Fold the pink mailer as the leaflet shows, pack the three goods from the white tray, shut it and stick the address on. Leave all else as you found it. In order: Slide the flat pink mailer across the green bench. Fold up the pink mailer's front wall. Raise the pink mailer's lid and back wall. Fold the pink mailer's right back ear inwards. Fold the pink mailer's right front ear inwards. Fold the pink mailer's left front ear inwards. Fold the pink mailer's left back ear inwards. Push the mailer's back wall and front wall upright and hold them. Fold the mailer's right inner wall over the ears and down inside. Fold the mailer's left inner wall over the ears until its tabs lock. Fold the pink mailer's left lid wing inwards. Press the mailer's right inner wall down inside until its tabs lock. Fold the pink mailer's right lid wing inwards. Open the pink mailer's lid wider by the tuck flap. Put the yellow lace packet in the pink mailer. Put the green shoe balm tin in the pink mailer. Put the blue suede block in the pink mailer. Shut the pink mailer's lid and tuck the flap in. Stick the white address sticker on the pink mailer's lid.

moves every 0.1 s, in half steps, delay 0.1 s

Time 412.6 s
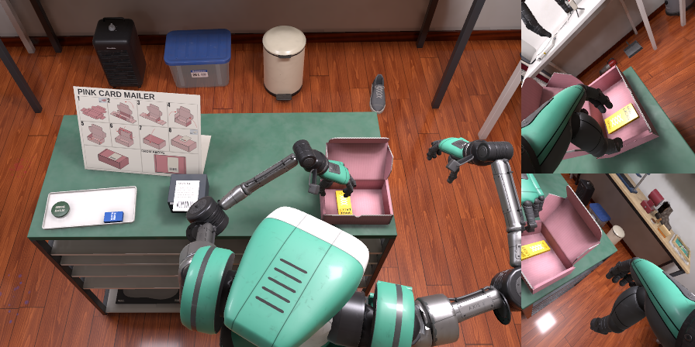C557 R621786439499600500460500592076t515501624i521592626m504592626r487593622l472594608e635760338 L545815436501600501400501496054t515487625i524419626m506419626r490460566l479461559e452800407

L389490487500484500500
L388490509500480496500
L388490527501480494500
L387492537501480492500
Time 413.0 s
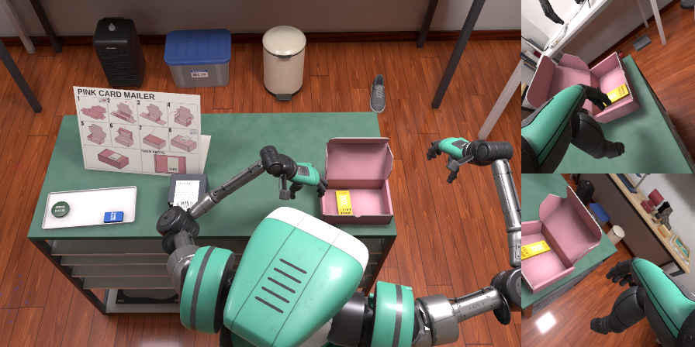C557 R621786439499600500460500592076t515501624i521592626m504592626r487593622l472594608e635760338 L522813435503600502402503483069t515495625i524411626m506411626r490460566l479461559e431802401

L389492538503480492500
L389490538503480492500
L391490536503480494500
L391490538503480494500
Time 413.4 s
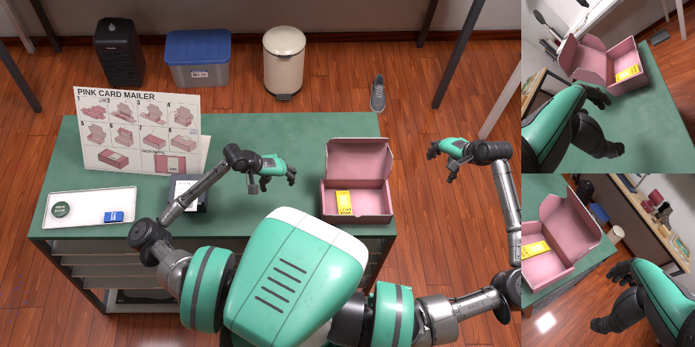C557 R621786439499600500460500592076t515501624i521592626m504592626r487593622l472594608e635760338 L500811443509600505405510469069t515495625i524411626m506411626r490460566l479461559e413799391

L391492538503480494500
L389490538503480492500
L389490536503480492500
L391490536505480494500
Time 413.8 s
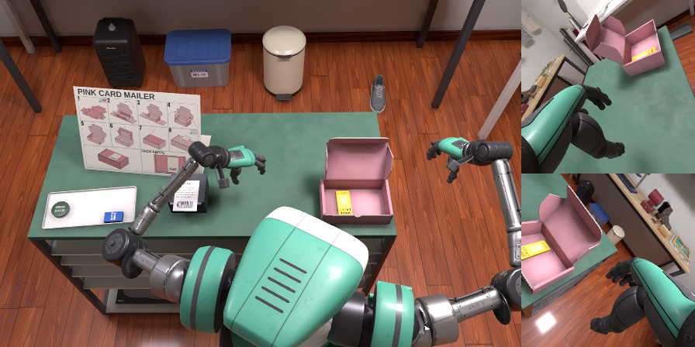C557 R621786439499600500460500592076t515501624i521592626m504592626r487593622l472594608e635760338 L478809451513599508411515456069t515495625i524411626m506411626r490460566l479461559e399793380

L391490536505480494500
L391490536503480494500
L391490536503482492500
L393492538503482492500
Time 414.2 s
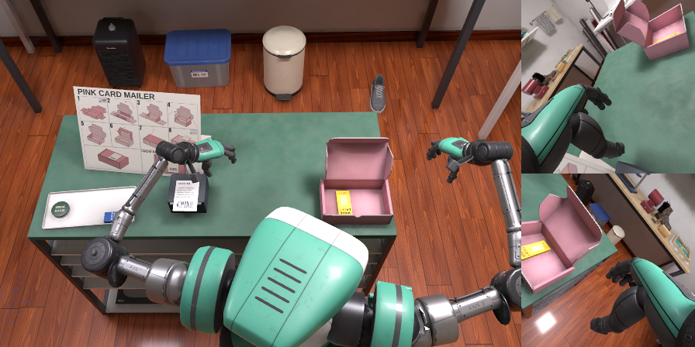C557 R621786439499600500460500592076t515501624i521592626m504592626r487593622l472594608e635760338 L456807459516598513419521445069t515495625i524411626m506411626r490460566l479461559e390784370

L391492536503480494500
L390492532503480494500
L393494520502476496500
L401498507498470498500
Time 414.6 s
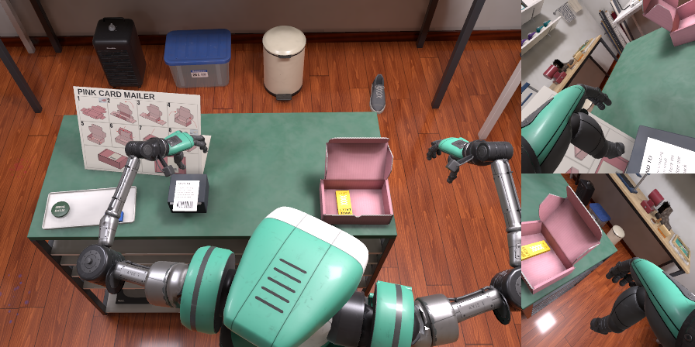C557 R621786439499600500460500592076t515501624i521592626m504592626r487593622l472594608e635760338 L434805466520596518429527435069t515495625i524411626m506411626r490460566l479461559e389784365

L404500495494464499500
L407502485492460501500
L408504479492458501500
L410504476492460501500
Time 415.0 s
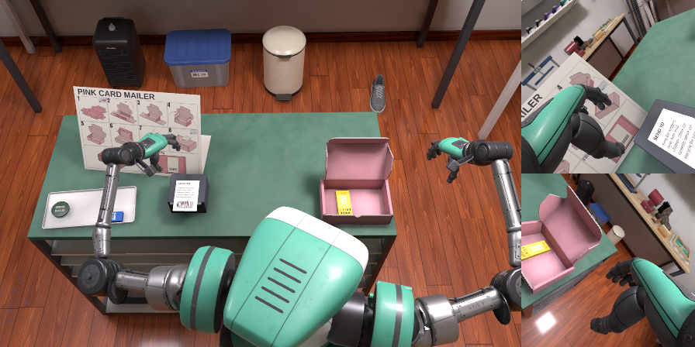C557 R621786439499600500460500592076t515501624i521592626m504592626r487593622l472594608e635760338 L413806464516597519448524418069t515495625i524411626m506411626r490460566l479461559e389789359

L408504475492460501500
L408506477492460503500
L408506477492458503500e499504476
L408504477492458503500
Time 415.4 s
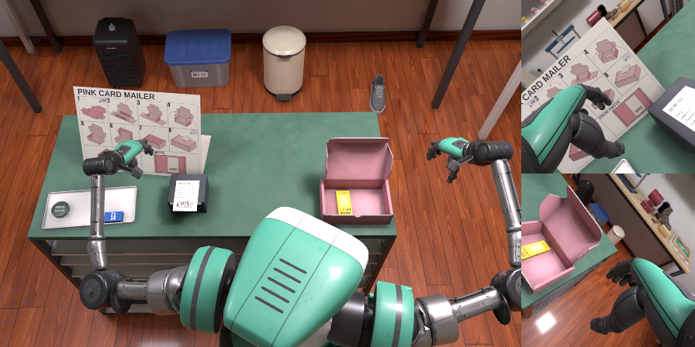C557 R621786439499600500460500592076t515501624i521592626m504592626r487593622l472594608e635760338 L394807460511598517473520406069t515495625i524411626m506411626r490460566l479461559e390794353

L408504477492460501500
L408506477492460501500
L408506479492458501500
L406504479492458503500
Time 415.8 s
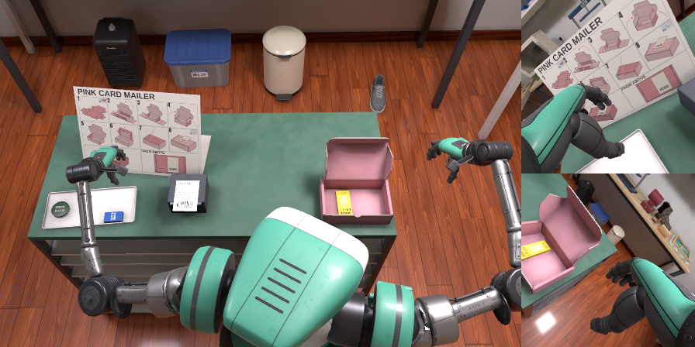C557 R621786439500600500460500592076t515501624i521592626m504592626r487593622l472594608e635760338 L375808455506599514500514401069t515495625i524411626m506411626r490460566l479461559e389794349

L406504477492460503500
L408504477492460501500
L408504477492460501500
L406504479492458501500e489472507
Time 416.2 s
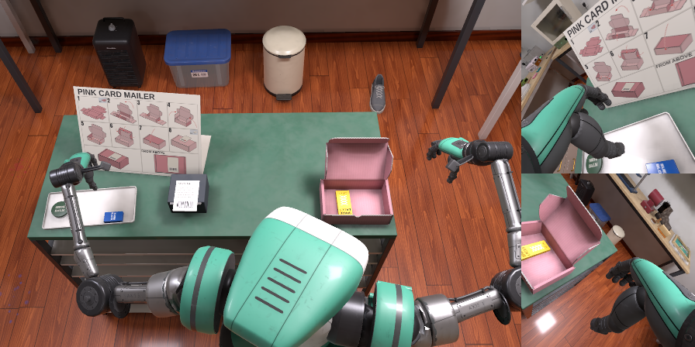C557 R621786439500600500460500592076t515501624i521592626m504592626r487593622l472594608e635760338 L356809450503600509528508404069t515495625i524411626m506411626r490460566l479461559e389793349

L406504479492458503500
L404504479492460503500
L406504477492460503500
L406502477492458501500
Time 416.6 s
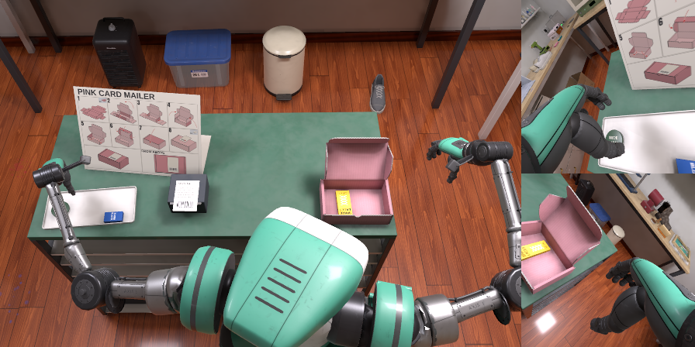C557 R621786439500600500460500592076t515501624i521592626m504592626r487593622l472594608e635760338 L337810445501600504554503416069t515495625i524411626m506411626r490460566l479461559e387787351

L426502481494466501500
L461500491
hold
L500498500
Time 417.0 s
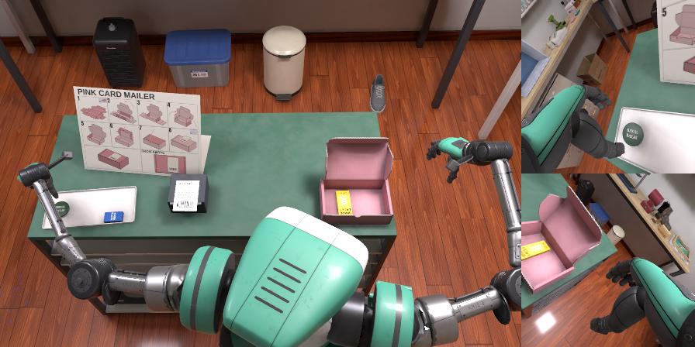C557 R620786439500600500460500592076t515501624i521592626m504592626r487593622l472594608e635760338 L325811442501600500568500427069t515495625i524411626m506411626r490460566l479461559e386781355

hold
L500506500t500501500i500499500
L498534498
L497562494500498500500
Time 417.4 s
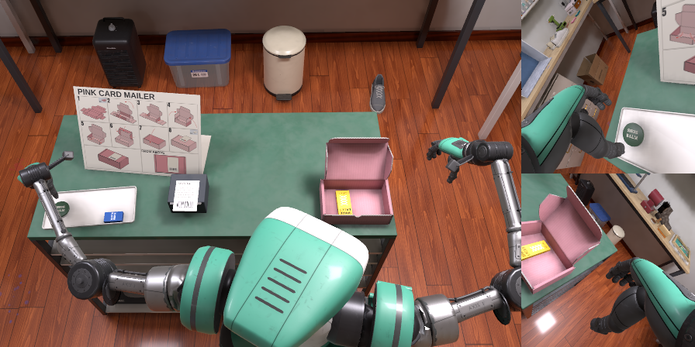C557 R621786439500600500460500592076t515501624i521592626m504592626r487593622l472594608e635760338 L325812442500600500568500427070t515496625i524411626m506411626r490460566l479461559e386782355

L497580492
L497582492500498500500e506524487
L499582494e505520491
L498578496e504516496
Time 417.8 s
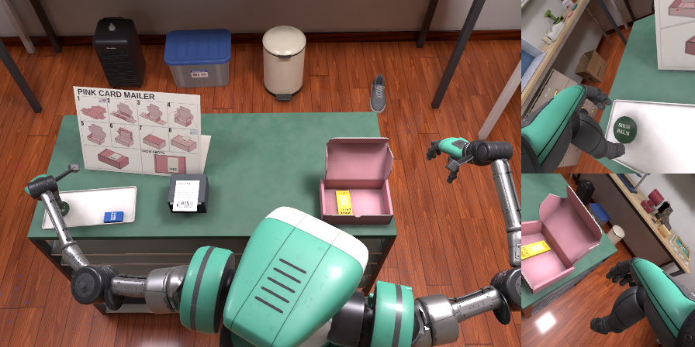C557 R621786439500600500460500592076t515501624i521592626m504592626r487593622l472594608e635760338 L324828441500600500569500428070t515496625i524410626m506411626r490460566l479461559e387786353

L500560500
L500542500
L500530500
L500526500
